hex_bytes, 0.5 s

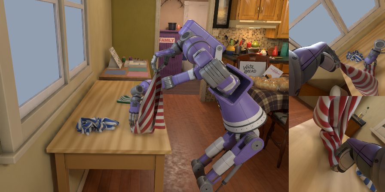R -39 631 1411, -1 99 -11, -12 -11 -99, 37, tips 15 21 124, 21 73 126, 4 73 126, -13 74 122. L 76 248 1241, -26 97 4, 95 26 -15, 0, tips 16 -45 121, 21 -57 124, 4 -54 124, -13 -53 121. Base. Camera 1450, 1 30 95, 100 -2 0

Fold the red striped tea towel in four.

8018047E1800800800A637FF8317F68007E77FA7FF7E58007FF7CC800800800800800800800FFC800800800800800800800800800800800800800800800
